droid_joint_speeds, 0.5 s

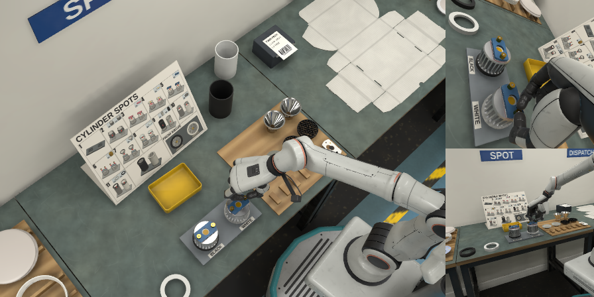R joints -8 -13 125 20 50 -69, 487 162 86, -1 1 -100, 71 71 0, 0, tips 23 52 154, 26 79 156, 9 64 89, -15 61 79, -31 59 72. Torso joints 325. Base. Camera 214 678 1566, 26 -36 -89, -76 -65 4

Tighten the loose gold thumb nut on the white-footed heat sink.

[-0.13, -0.10, 0.09, -0.30, -0.25, 0.77, 1.00, 0.002, 0.001, -0.002, 0.000, 0.000, 0.000, 0.000, 0.000, 0.000, 0.000, 0.000, 0.000, 0.000, 0.000, 0.000, 0.000, 0.000, 0.000, 0.000]
